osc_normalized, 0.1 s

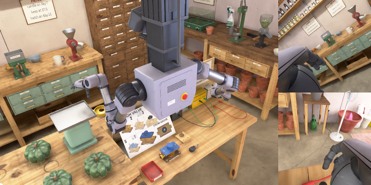R 202 -771 848, 40 -12 -91, -53 -84 -12, 13, tips 15 27 109, 23 66 109, 5 43 75, -11 40 66, -27 38 59. L 518 314 1221, 35 7 -93, -91 -22 -36, 96, tips 15 12 123, 26 -105 124, 5 -106 125, -16 -106 122, -40 -102 103. Base. Camera -861 670 2066, 72 -42 -55, -54 -84 -8

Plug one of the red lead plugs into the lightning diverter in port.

[-0.011, -0.018, -0.038, -0.004, 0.002, -0.008, 0.73, 0.000, 0.000, 0.000, 0.000, 0.000, 0.000, 0.000, 0.000, 0.000, 0.000, 0.000, 0.000, 0.000, 0.000, 0.000, 0.000, 0.000, 0.000, 0.000, 0.000, 0.000, -1.00, 0.000, 0.000, 0.000, 0.000, 0.000, 0.000, 0.000, 0.000, 0.000, 0.000, 0.000, 0.000, 0.000, 0.000, 0.000, 0.000, 0.000, 0.000]
